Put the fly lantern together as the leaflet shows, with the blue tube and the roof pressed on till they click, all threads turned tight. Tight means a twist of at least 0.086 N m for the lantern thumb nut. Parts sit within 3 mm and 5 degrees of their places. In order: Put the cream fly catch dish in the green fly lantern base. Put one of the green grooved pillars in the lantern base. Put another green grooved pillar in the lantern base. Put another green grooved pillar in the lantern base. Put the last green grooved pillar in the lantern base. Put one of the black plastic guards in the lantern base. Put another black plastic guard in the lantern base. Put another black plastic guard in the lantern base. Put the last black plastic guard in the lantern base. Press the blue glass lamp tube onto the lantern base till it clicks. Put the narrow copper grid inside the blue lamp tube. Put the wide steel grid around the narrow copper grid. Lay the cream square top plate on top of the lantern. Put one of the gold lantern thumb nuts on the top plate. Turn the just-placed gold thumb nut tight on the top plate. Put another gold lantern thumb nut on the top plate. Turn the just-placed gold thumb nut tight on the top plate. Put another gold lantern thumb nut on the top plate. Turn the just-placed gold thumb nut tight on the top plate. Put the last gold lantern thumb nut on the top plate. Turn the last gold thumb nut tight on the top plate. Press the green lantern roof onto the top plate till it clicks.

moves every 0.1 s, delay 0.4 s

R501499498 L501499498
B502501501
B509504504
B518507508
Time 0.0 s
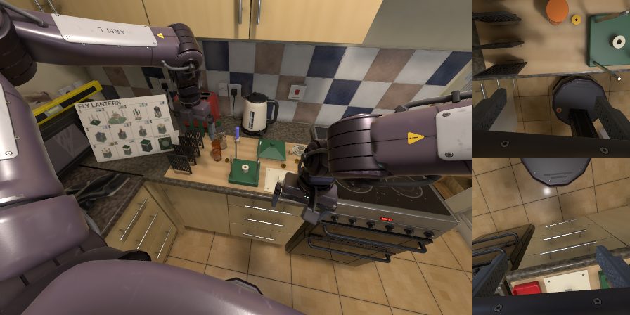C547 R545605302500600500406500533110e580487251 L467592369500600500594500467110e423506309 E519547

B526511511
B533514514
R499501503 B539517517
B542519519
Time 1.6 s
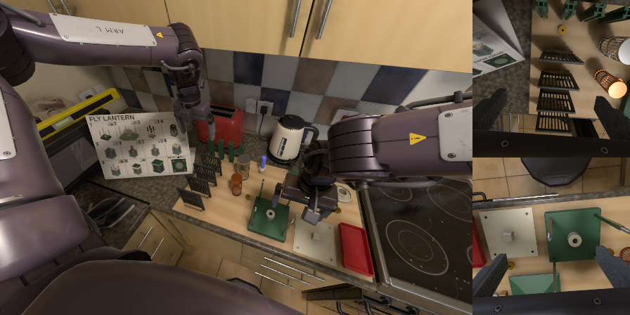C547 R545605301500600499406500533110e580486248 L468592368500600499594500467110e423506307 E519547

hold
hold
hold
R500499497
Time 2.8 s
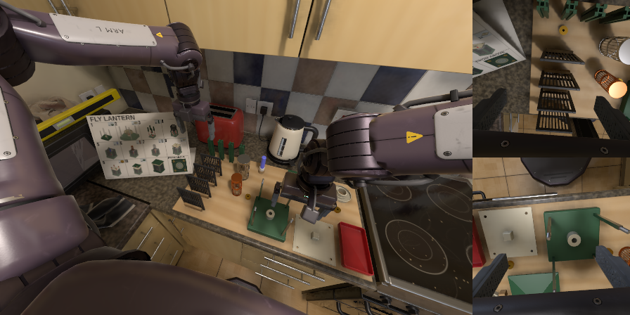C547 R544605302500600500405500532110e580487252 L466591369500600500595500468110e422506309 E519547

hold
hold
hold
hold
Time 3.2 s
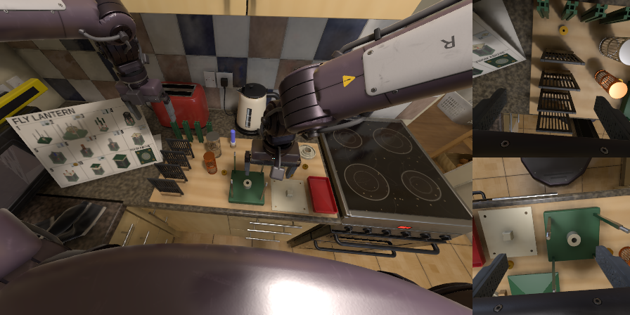C556 R524603313500600500400500506110e572484274 L431589356500600500600500494110e405504287 E503556

hold
hold
hold
L500499498
L498498498
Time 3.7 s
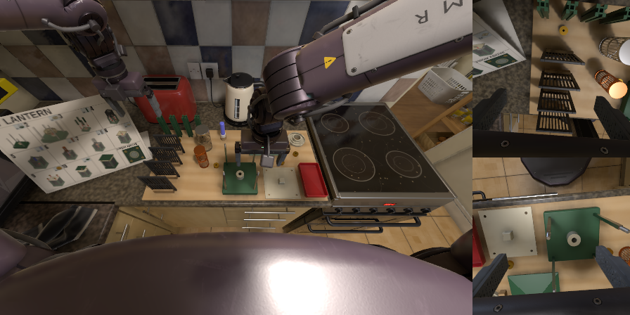C557 R520603315500600500400500501110e570484278 L425589353500600500600500499110e402504282 E500557

L495496498501499500500
L492494498
L489493497502498500500
L486492497502497500500e498496493
L484491496502498500500e498495491
L482489495503498500500e495496489
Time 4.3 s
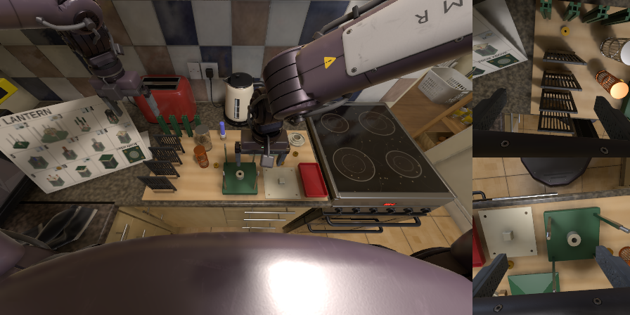C557 R520603315500600500400500501110e570484278 L423588353500600501600500500110e401504281 E500557

L479489493503497500500e493497487
L478489492503496500500e493497486
L476489491503496499500e492498484
L475489490504497498500e491499482
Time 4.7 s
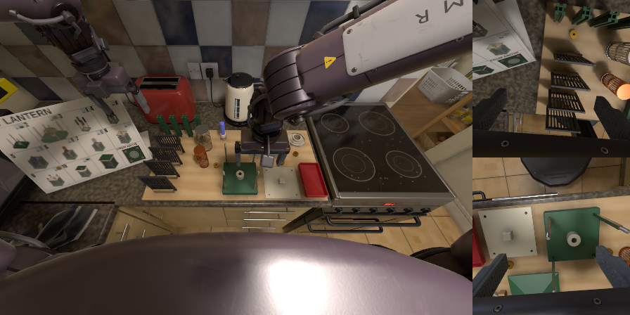C557 R520602315500600500400500501110e570484278 L416584352501600504600499503110e399502277 E500557

L475489489504496498500e490501481
L475490487504496498500e490502481
L476493485504497497500e490503479
L477495484504497496500e489505478
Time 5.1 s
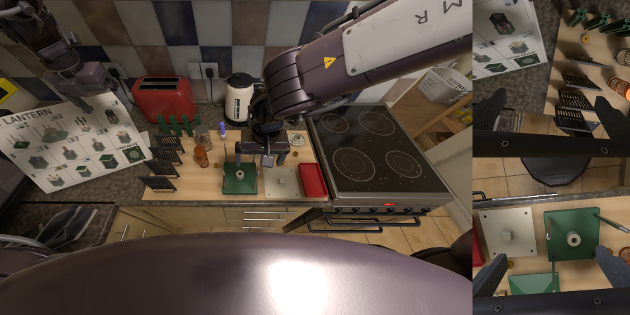C557 R520603315500600500400500501110e570484278 L405580349502600509600497509110e395501269 E500557

L479497483503497496500e488508479
L481499482503497496500e488510479
L483503482504498495500e489512478
L487506482504499494500e489515478
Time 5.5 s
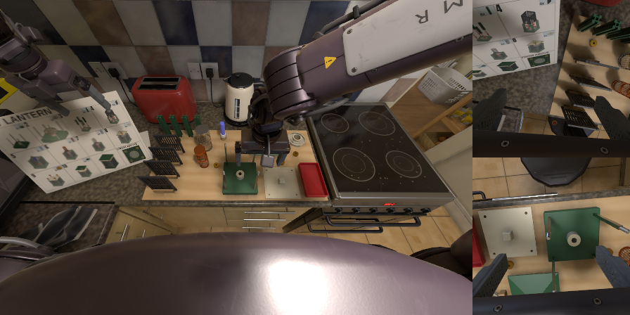C557 R520602315500600500400500501110e570484278 L394577344506599515599492514110e390502258 E500557

L491508482503500494500e489517481
L495510484503502494500e489518483
L500513485503503493500
L505515487503504493500
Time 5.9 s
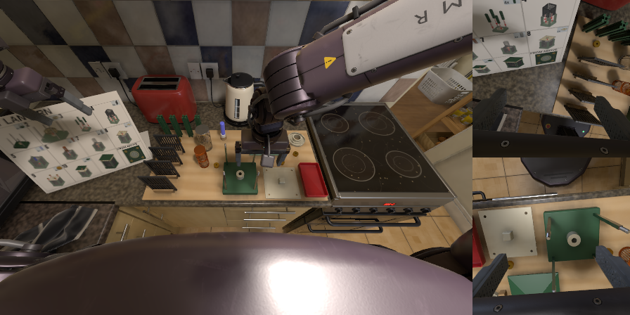C557 R520602315500600500400500501110e570484278 L385577337513597521597483516110e384507247 E500557

L510517490503505493500e490526490
L516517492504506492500e491527493
L521517495504508492500e492526496
L525516497504510493500e492528500
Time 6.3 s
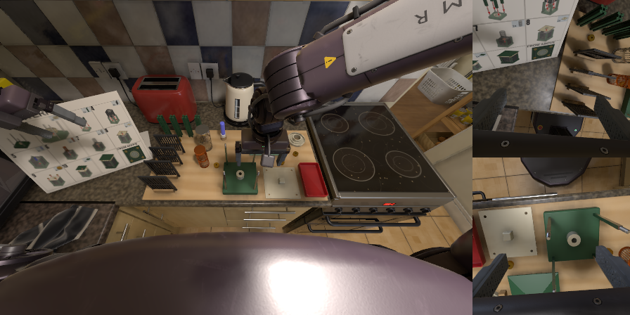C557 R520603315500600500400500501110e570484279 L384583330524594525595472512110e379516238 E500557

L529515499504511494500e493528504
L533513501504512494500e494528508
L536511501504514495500e495525511
L538509502504515496500e496522515
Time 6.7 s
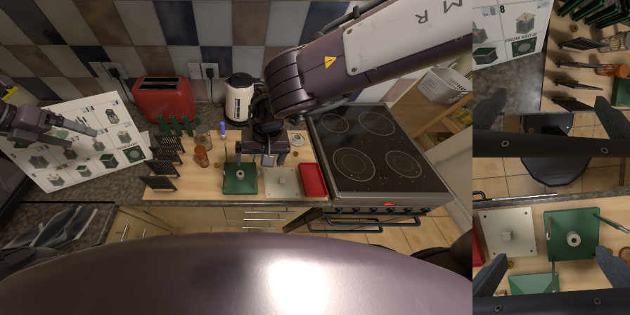C557 R520602315500600500400500501110e570484279 L391591328538588527592460500110e375527234 E500557

L540507502505516497500e498521518
L540504501505517498500e499518520
L539503500505518499500
L538502499505518500500
